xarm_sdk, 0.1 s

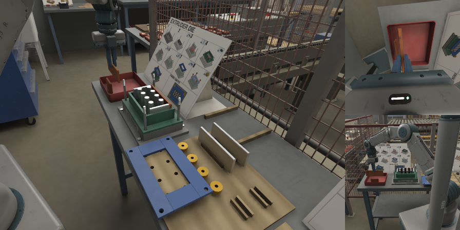R 598 283 118, -1 0 -100, 93 -36 -1, 8. Base. Camera 143 -404 427, 64 51 -57, 64 -76 3
arm.set_servo_cartesian([598.4, 282.9, 118.0, -179.6, 0.2, 69.0])
arm.set_gripper_position(59)
base.move(0.0, 0.0, 0.0)

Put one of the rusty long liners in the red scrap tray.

arm.set_servo_cartesian([598.5, 283.0, 108.8, -179.7, 0.1, 69.0])
arm.set_gripper_position(3)
base.move(0.2, 0.0, 0.0)
